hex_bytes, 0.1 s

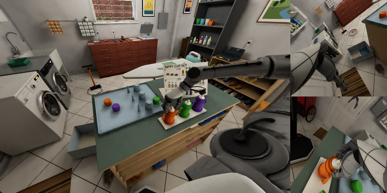R 162 447 415, -1 100 2, -95 -1 -31, 47, tips 13 15 134, 26 82 136, 7 76 133, -11 44 72. L -635 328 12, 0 100 0, 46 0 -89, 104, tips 9 10 133, 25 -112 135, 6 -113 135, -11 -113 131. Base. Head -27 40. Camera 578, 0 64 77, 100 0 0

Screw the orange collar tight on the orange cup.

800800800800800800AFC8008008008008008007F88107F6800800800800800800800800800000800800800800800800800800800800800800800800800800800
